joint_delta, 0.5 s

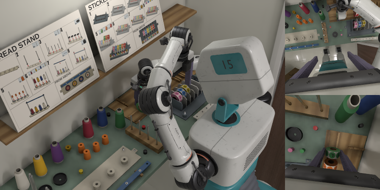R joints 91 22 -88 73 -95 89 -39, 575 -118 37, 10 0 -99, 99 0 10, 60. L joints 152 5 -103 80 -29 98 -109, 304 -26 345, 0 0 -100, 0 -100 0, 128. Torso joints 271. Base. Camera -378 977 1382, 49 -57 -66, -77 -64 -2

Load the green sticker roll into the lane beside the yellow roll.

R508500504500505509500493 L500500500501500500500500
